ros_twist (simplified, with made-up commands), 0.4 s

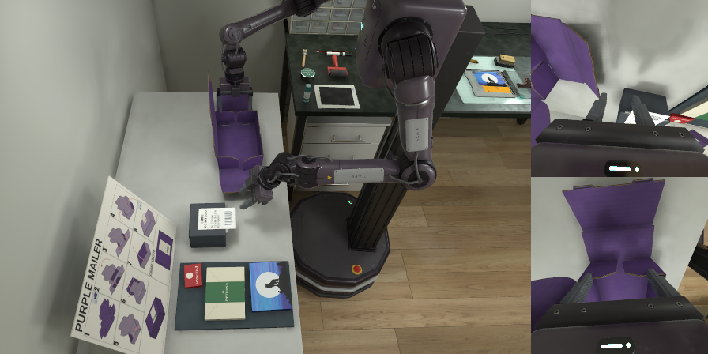R 509 -133 82, -2 14 -99, -99 -17 0, 99. L 442 280 80, 54 0 -84, -17 98 -11, 45. Base. Camera 394 1023 1157, -1 -61 -79, -100 -5 5

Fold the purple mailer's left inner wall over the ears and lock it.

right_twist: {linear: {x: 0.000, y: 0.003, z: 0.001}, angular: {x: 0.00, y: 0.00, z: 0.00}}
right_gripper: {position: 0.091}
left_twist: {linear: {x: 0.013, y: -0.055, z: -0.081}, angular: {x: -0.24, y: -0.04, z: -0.01}}
left_gripper: {position: 0.045}
cmd_vel: {linear: {x: 0.000, y: 0.000}, angular: {z: 0.000}}
